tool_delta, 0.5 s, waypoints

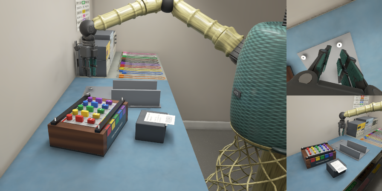R -271 393 1257, 0 100 -1, 57 1 82, 29. Base. Camera 511, 2 38 93, 100 -4 0

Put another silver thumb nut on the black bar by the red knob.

R519520565500501484500 B500500500
